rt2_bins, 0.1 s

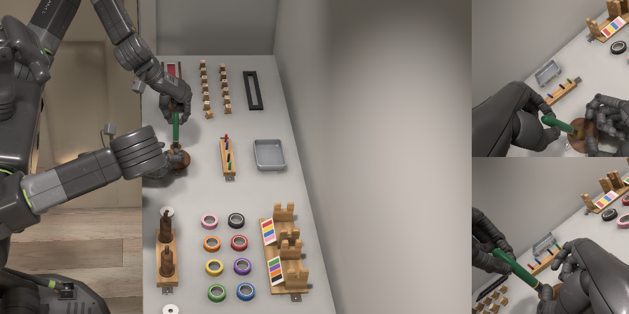R 430 120 77, 50 82 -26, 85 -52 0, 15, tips 17 26 106, 18 68 108, 6 44 74, -10 40 66, -21 39 60. L 443 151 143, 0 0 -100, -100 4 0, 2, tips 14 -35 124, 16 -60 125, 7 -45 63, -10 -42 56, -22 -42 51. Base. Camera 407 -1275 1343, 10 73 -68, 99 -8 6

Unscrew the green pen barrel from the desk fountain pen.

0 128 128 128 128 128 128 217 128 128 128 128 128 128 128 128 128 128 128 128 128 128 128 128 128 128 129 127 148 255 128 128 128 128 128 128 128 128 128 128 128 128 128 128 128 128 128 128
